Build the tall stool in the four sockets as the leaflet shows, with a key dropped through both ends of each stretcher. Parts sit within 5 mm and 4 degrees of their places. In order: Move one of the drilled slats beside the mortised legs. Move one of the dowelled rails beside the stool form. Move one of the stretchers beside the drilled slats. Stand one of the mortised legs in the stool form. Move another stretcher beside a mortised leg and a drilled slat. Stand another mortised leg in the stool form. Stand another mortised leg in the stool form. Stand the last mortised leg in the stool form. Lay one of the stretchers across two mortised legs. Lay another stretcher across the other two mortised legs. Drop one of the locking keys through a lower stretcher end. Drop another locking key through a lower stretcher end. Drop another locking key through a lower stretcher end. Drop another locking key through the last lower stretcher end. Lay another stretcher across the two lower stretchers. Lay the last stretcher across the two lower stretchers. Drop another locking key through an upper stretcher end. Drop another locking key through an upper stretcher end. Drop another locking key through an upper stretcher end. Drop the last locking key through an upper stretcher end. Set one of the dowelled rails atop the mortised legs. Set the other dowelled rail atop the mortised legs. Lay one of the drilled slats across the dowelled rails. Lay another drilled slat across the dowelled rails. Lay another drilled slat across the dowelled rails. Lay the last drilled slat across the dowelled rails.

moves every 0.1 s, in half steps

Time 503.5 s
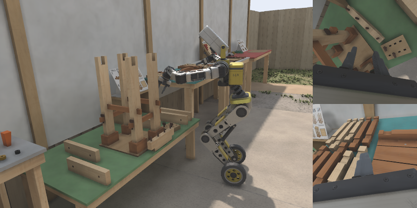C516 R610591961409537518519498598000e674584882 L500623769454589508589546502040e542580695

hold
L500500500
hold
hold
L509516497494504499500
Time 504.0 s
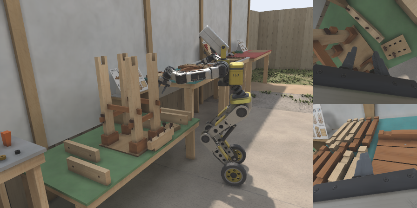C516 R610591961409537518519498598000e674584882 L500623769454589508589546501040e542580694

L517536495486508498500
L526556492481514495500
L530566489477518494500
L533570487473518493500
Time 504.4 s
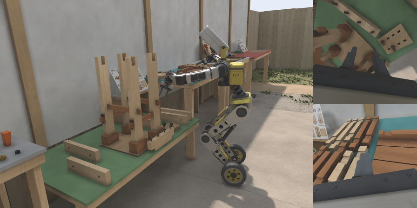C516 R610591961409537518519498598000e674584882 L506636767458591499590541484040e542583696

L534572490472518495504
L534570490472518495500
L535570488473518493500
L532570489475518494500
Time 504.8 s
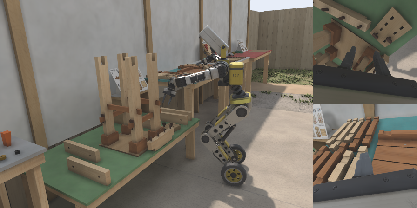C516 R610591961409537518519498598000e674584882 L513651764461591486588532465044e543589701

L533572487475518494500e503520529
L533570487473518493500
L530568489473518493500
L532568489472518495500
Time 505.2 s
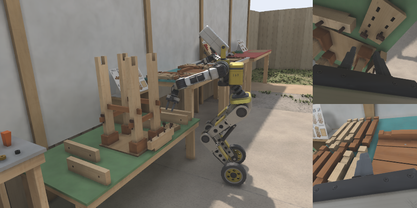C516 R610591961409537518519498598000e674584882 L519664762462589474584521450044e544594708

L532568489474518496500
L532568489475518494500
L530566489475516494500
L526556490479514494500
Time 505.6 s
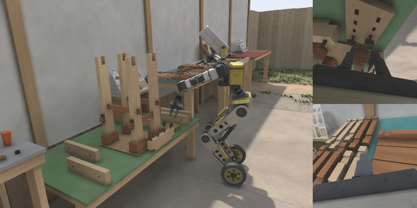C516 R610591961409537518519498598000e674584882 L526679760462584462577506436044e547602715

L519542493484512497500
L511522496492506499500
hold
L500500500500500500500
hold
L498502500
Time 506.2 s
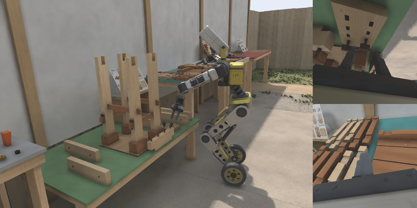C516 R610591961409537518519498598000e674584882 L528685759461582458573500432044e549605719

L490522488
L482542477
L480542476498500500500
L485530483
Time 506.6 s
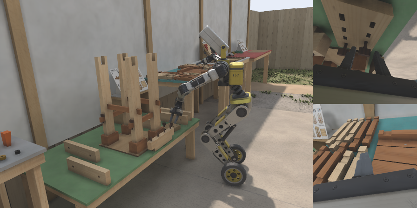C516 R610591961409537518519498598000e674584882 L525692755461582457574500432044e551608718

L490522488
L493516491
L497508495
hold
